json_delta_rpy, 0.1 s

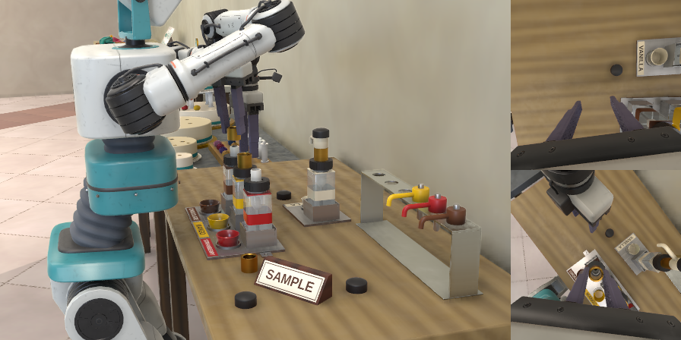R 300 110 1037, 13 12 -98, 70 -71 0, 33. L 370 259 943, 1 0 -100, 12 -99 0, 69. Base. Camera -24 -1520 1364, 22 94 -25, 97 -23 -3

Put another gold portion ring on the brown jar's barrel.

{"right": {"position": {"x": -0.1, "y": 0.2, "z": -7.7}, "rotation": {"roll": 0.0, "pitch": 0.0, "yaw": 0.3}, "grip": 0.18}}
